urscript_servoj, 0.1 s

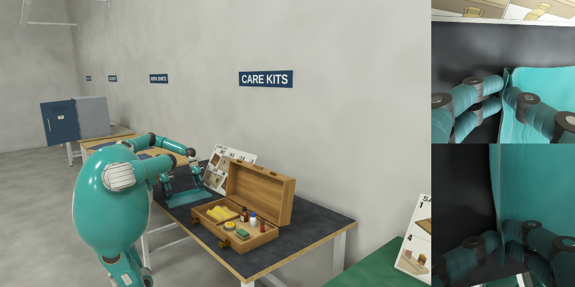R joints 104 -21 -85 58 -91 94 -9, 255 221 24, 9 -28 -96, 30 -91 29, 2, tips 0 -12 145, 12 7 146, -12 8 146. L joints 67 77 -71 102 -88 57 -35, 480 288 27, 18 -25 -95, 27 -92 29, 0, tips 0 9 145, 12 -8 146, -12 -8 146. Torso joints 485. Base. Camera 91 -1499 775, 26 93 -24, 96 -28 -4
servoj([1.8220, -0.3658, -1.4772, 1.0162, -1.5880, 1.6366, -0.1562]) # right
rq_move(251) # right
set_thumb([0.000, -0.012, 0.145]) # right
set_index([0.012, 0.007, 0.146]) # right
set_middle([-0.012, 0.008, 0.146]) # right
servoj([1.1731, 1.3370, -1.2475, 1.7746, -1.5288, 0.9930, -0.6033]) # left
rq_move(255) # left
set_thumb([0.000, 0.009, 0.145]) # left
set_index([0.012, -0.008, 0.146]) # left
set_middle([-0.012, -0.008, 0.146]) # left
set_torso([0.485])
set_base([0.000, 0.000, 0.0000])

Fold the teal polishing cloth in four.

servoj([1.8227, -0.3644, -1.4767, 1.0174, -1.5880, 1.6371, -0.1564]) # right
rq_move(161) # right
set_thumb([0.000, -0.036, 0.146]) # right
set_index([0.012, 0.031, 0.147]) # right
set_middle([-0.012, 0.032, 0.147]) # right
servoj([1.1736, 1.3361, -1.2478, 1.7742, -1.5294, 0.9932, -0.6020]) # left
rq_move(157) # left
set_thumb([0.000, 0.036, 0.145]) # left
set_index([0.012, -0.034, 0.146]) # left
set_middle([-0.012, -0.032, 0.147]) # left
set_base([0.000, 0.000, 0.0001])
